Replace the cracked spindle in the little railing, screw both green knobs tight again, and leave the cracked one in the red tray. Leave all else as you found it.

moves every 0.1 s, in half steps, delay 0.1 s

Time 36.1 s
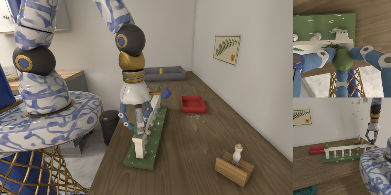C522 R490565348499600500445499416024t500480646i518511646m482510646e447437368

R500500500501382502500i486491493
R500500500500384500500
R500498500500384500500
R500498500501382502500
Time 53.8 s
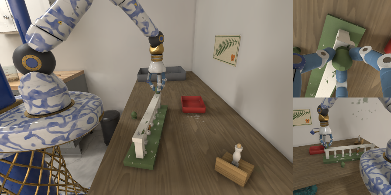C522 R511566438499600499599501483024t500480646i517510646m482510645e463453397

R502500499501384502500
R499500498500382500500
R499500498500382500500
R500500500501384502500e525514465
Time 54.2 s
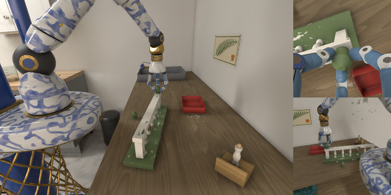C522 R511566438500600500575501566024t500481646i517510646m482510646e467454390

R500500500501384502500i487489493
R500502500500382500500
R500502500500382500500
R499502498501384502500
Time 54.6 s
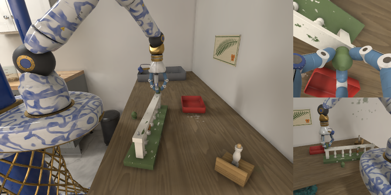C522 R511566438499600500496500600024t500481646i517510646m482510645e472457383

R500502500501384502500
R497502500500382500500
R497502500500382500500
R497502500500382500500e524528469
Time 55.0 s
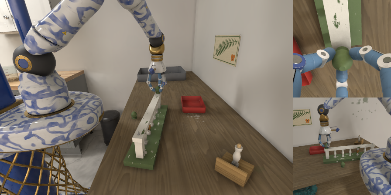C522 R511565438500600500420500560024t500480646i517510646m482510645e476461377

R497502500501384502500
R497502500500392503500
R497502500500432500500
R497502500500476500500
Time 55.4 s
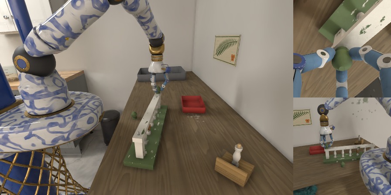C522 R511565438499600500401499489023t500480646i517510646m482509645e480466373

hold
hold
Rt500509496i491492495m511495495
R497502500500506503500t500503499i497497499m504498499
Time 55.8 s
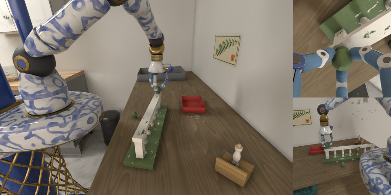C522 R511565438499600500402499479024t500480646i517510646m482509645e480467372

R499502498500518503500t500499500i500501500m499500500
R500502500500534500500t500499500i501501500m499501500
R500502500499568498500t500499500i501502500m498501500
R500502500498600501500t500498500i502502500m498501500
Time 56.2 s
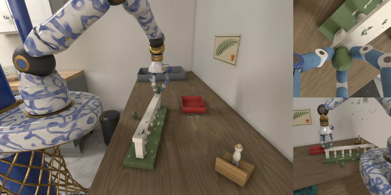C522 R511566438499600500400499508028t500478647i519510646m480511646e479465374

R500500500500614500500t500497500i502502500m497501500
R501498502499618498500m499501500
R501498502497618500500i502501500
R501498502498618501500m500501500
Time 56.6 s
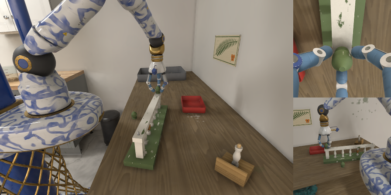C522 R511566438499600499442500582033t500475647i521512646m479512646e474460381

R500498500500618500500t500499500e484484524
R500498500499616498500m499501501
R500500500497616500500
R500500500497618500500
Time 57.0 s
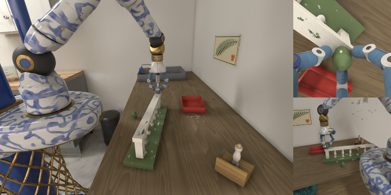C522 R511566438498600500527501596035t500474647i522513646m478513647e470456387

R500498500499618498500
R500498500499616498500
R500498500500616500500
R500500500500616500500
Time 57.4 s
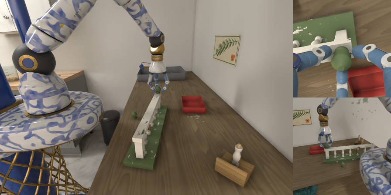C522 R511566438498600500592502539035t500474647i522513646m478513647e466454393

R500500500499616498500
R500498500499618498500
R500498500499618498500
R500500500499616498500e486498523
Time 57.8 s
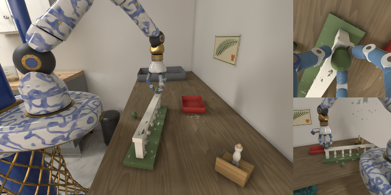C522 R511566438499600500588501453035t500474647i522513646m478513647e461453400

R500500500500616500500
R499498498500616500500
R500498500499616498500
R500500500499618498500
